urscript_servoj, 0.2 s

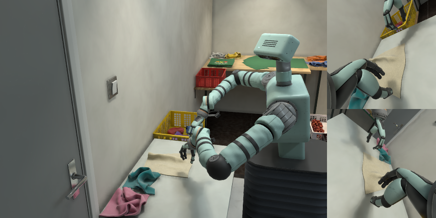R joints 66 67 -76 116 73 -42 30, 459 -135 217, 2 3 -100, 59 80 4, 35, tips 13 16 105, 18 63 105, 3 63 105. L joints 51 53 -59 119 57 -70 63, 454 96 203, 2 -3 -100, -81 58 -4, 35, tips 13 -15 104, 18 -63 105, 3 -63 105. Torso joints 243. Base. Camera 154 1423 997, 28 -89 -36, -96 -29 -3
servoj([1.1601, 1.1665, -1.3311, 2.0262, 1.2773, -0.7253, 0.5285]) # right
rq_move(144) # right
set_thumb([0.013, 0.016, 0.105]) # right
set_index([0.018, 0.063, 0.105]) # right
set_middle([0.003, 0.063, 0.105]) # right
servoj([0.8908, 0.9189, -1.0307, 2.0824, 1.0011, -1.2234, 1.0919]) # left
rq_move(143) # left
set_thumb([0.013, -0.015, 0.104]) # left
set_index([0.018, -0.063, 0.105]) # left
set_middle([0.003, -0.063, 0.105]) # left
set_torso([0.243])
set_base([0.000, 0.000, 0.0000])

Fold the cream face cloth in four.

servoj([1.1617, 1.1363, -1.3337, 1.9965, 1.2731, -0.7269, 0.5275]) # right
rq_move(162) # right
set_thumb([0.013, 0.022, 0.104]) # right
set_index([0.018, 0.060, 0.105]) # right
set_middle([0.003, 0.062, 0.105]) # right
servoj([0.8890, 0.9146, -1.0340, 2.0665, 0.9980, -1.2077, 1.0749]) # left
rq_move(160) # left
set_thumb([0.013, -0.020, 0.104]) # left
set_index([0.018, -0.060, 0.104]) # left
set_middle([0.003, -0.061, 0.105]) # left
set_base([0.000, 0.000, -0.0002])
